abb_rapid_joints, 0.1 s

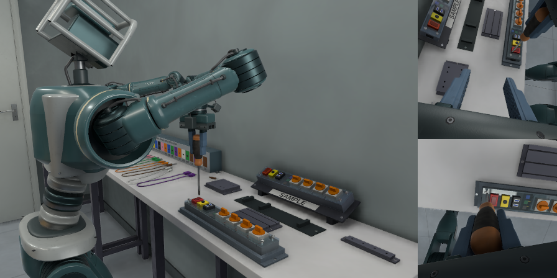R joints 118 29 -102 116 -68 82 63, 357 -71 1057, 1 -1 -100, 34 -94 1, 29. L joints 102 51 -87 100 -53 69 -42, 457 105 1122, 0 -66 -75, -100 1 0, 50. Torso joints 398. Base. Camera -197 -939 1288, 56 81 -18, 82 -57 -1
T_ROB_R: MoveAbsJ [118.1,29.0,-102.3,116.3,-67.7,81.9,62.8], vmax, fine, tool0;
T_ROB_R: g_MoveTo 28.7;
T_ROB_L: MoveAbsJ [101.7,51.0,-86.6,100.4,-53.3,69.1,-42.2], vmax, fine, tool0;
T_ROB_L: g_MoveTo 50.5;
Set_torso [398.4];
Set_base [0.0,0.0,0.0];

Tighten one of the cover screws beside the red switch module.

T_ROB_R: MoveAbsJ [115.8,29.6,-99.6,116.0,-68.7,83.7,34.6], vmax, fine, tool0;
T_ROB_R: g_MoveTo 0.0;
T_ROB_L: MoveAbsJ [101.9,50.9,-86.5,100.3,-53.3,69.2,-42.1], vmax, fine, tool0;
Set_torso [397.0];
Set_base [0.0,-0.1,0.0];
